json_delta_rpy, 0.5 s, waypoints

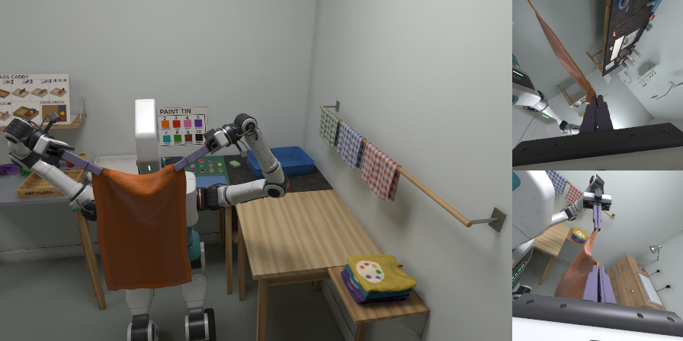R 344 -122 549, 31 85 -42, 88 -9 47, 3. L 347 111 550, 29 -87 -41, 88 7 47, 3. Base. Camera 1360 157 1024, -88 18 -44, 18 98 2

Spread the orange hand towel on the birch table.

{"right": {"position": {"x": 1.2, "y": -0.2, "z": -0.2}, "rotation": {"roll": 0.1, "pitch": 0.1, "yaw": -0.1}, "grip": 0.00}, "left": {"position": {"x": 1.1, "y": -0.1, "z": -0.3}, "rotation": {"roll": 0.0, "pitch": 0.1, "yaw": -0.1}, "grip": 0.04}, "base": {"forward": -56.5, "left": 0.0, "turn_left": 0.0}}
